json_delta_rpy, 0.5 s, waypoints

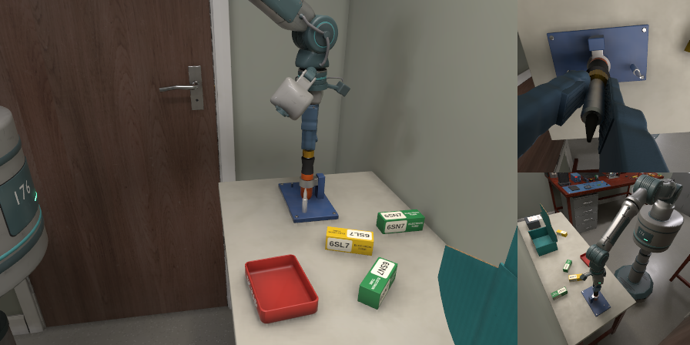R 745 124 164, 0 0 -100, -46 -89 0, 16. Camera 422 -656 478, 22 88 -42, 97 -25 -1

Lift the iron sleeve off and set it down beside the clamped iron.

{"arm": {"position": {"x": 3.0, "y": -0.6, "z": 3.3}, "rotation": {"roll": 0.0, "pitch": 0.0, "yaw": 23.2}, "grip": 0.00}}
